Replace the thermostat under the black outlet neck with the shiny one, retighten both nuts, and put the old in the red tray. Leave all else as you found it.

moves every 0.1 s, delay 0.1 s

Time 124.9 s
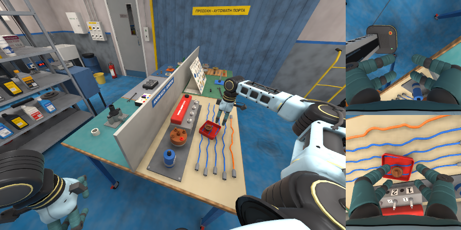C540 R565611377500600500451501413049t519468631i519533631m481532631r481468631e595552306 L427604271500600500456500590026t519521609i519479609m481479609r481521609e372542218 E474540

hold
hold
R499499499
hold
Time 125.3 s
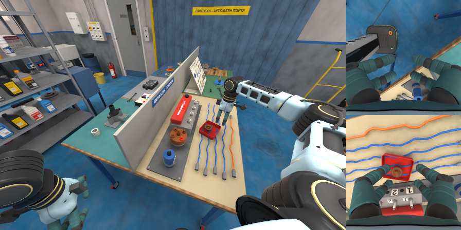C540 R565611377500600500451500413049t519468631i519533631m481532631r481468631e595552306 L427604271500600500456500590026t519521609i519479609m481479609r481521609e372542218 E474540

hold
hold
hold
hold
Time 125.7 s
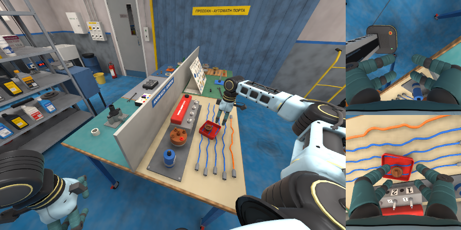C540 R565611377500600500451500413049t519468631i519533631m481532631r481468631e595552306 L427604271500600500456500590026t519521609i519479609m481479609r481521609e372542218 E474540

done
